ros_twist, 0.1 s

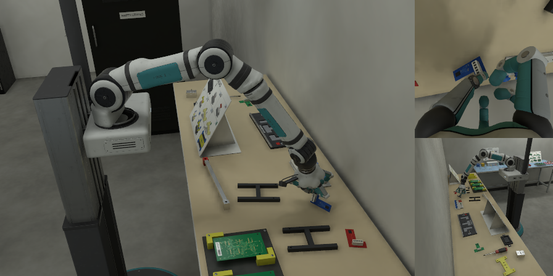R 733 -83 56, 32 28 -90, 68 60 43, 21, tips 0 1 146, 25 -8 108, 15 22 109, -16 22 108, -25 -8 108. Base. Camera 253 -1221 977, 8 86 -50, 99 -12 -5

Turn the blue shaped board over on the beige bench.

twist: {linear: {x: 0.009, y: -0.003, z: 0.047}, angular: {x: 0.00, y: 0.00, z: 0.00}}
gripper: {position: 0.020}
thumb: {thumb_x: 0.000, thumb_y: 0.000, thumb_z: 0.000}
index: {index_x: 0.000, index_y: 0.000, index_z: 0.000}
middle: {middle_x: 0.000, middle_y: 0.000, middle_z: 0.000}
ring: {ring_x: 0.000, ring_y: 0.000, ring_z: 0.000}
little: {little_x: 0.000, little_y: 0.000, little_z: 0.000}
cmd_vel: {linear: {x: 0.000, y: 0.000}, angular: {z: 0.00}}
